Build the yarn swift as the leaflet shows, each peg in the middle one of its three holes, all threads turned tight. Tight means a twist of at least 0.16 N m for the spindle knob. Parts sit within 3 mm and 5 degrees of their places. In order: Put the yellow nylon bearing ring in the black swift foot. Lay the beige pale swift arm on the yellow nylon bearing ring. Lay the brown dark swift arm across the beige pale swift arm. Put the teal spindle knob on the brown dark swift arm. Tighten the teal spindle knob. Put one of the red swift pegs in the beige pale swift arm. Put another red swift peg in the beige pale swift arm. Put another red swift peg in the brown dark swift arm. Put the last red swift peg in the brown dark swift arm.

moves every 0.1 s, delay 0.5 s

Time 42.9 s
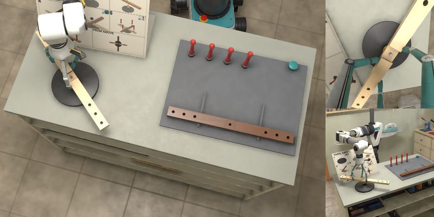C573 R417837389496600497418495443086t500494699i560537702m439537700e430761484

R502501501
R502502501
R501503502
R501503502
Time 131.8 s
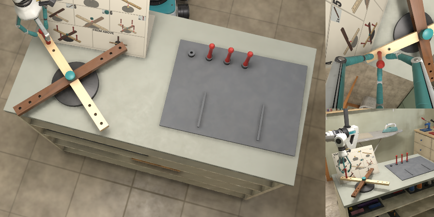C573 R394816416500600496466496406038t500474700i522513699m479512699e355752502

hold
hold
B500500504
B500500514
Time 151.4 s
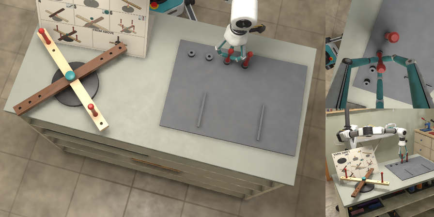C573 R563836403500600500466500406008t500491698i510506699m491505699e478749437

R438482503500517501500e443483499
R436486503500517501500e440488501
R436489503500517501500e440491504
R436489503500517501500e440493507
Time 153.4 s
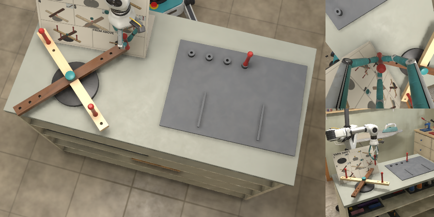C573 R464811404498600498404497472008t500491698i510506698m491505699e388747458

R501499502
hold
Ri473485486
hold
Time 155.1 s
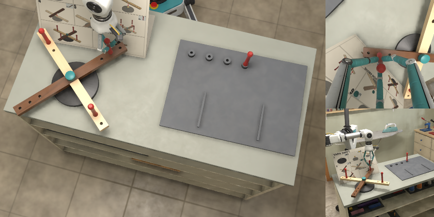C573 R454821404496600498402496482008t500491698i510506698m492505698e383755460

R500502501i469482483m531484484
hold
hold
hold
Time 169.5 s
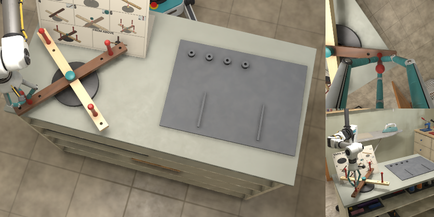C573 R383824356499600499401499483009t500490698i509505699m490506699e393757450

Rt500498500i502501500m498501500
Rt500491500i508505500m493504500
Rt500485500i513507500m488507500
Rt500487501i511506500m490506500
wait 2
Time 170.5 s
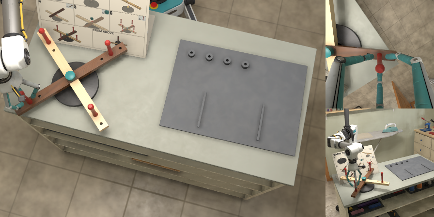C573 R383824356499600499401499483042t500472699i524514699m476514699e393757450

R502451503
R505441504e528475486
R510437505
R520440508
R533447512
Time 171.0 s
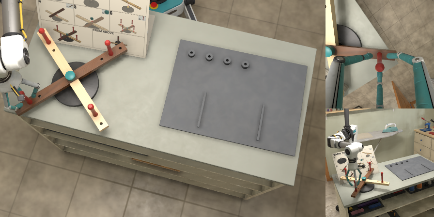C573 R383821356499600499401499483044t500472699i524514699m476514699e394755450

R546460515
R556473516e498489506
R560485516e498491505
R561491516
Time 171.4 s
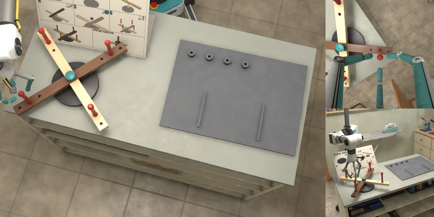C573 R385800356499600499401499483044t500472699i524514699m476514699e401746448

R555494515
R544496513
R529497509
R515498505
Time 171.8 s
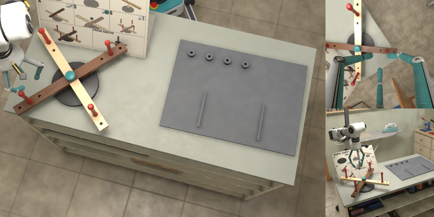C573 R402787361498600499401498483044t500472699i524514699m476514699e399741451

hold
hold
hold
hold
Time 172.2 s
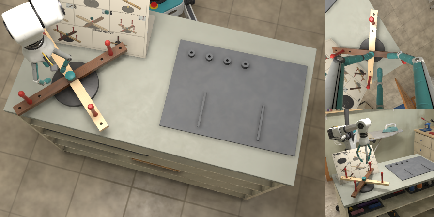C573 R420785365498600499401498483044t500472699i524514699m476514699e399740452

hold
R500499502
hold
hold
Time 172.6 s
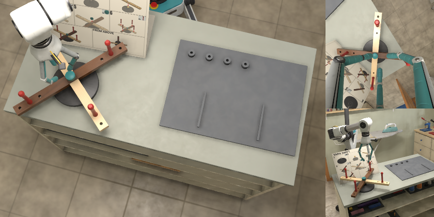C573 R422785366498600499401498483044t500472699i524514699m476514699e399740452

hold
R500498502
hold
hold
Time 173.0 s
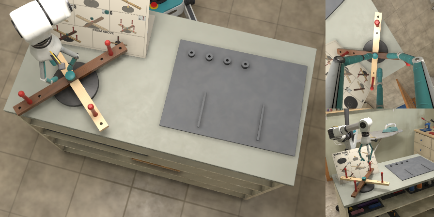C573 R422785366499600499401499483044t500472699i524514699m476514699e399740452

hold
hold
hold
hold
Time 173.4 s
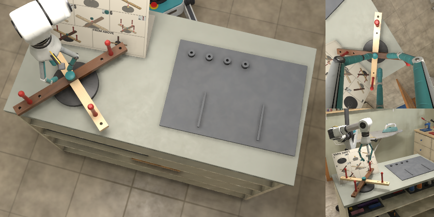C573 R422785366499600499401499483044t500472699i524514699m476514699e399740452

done
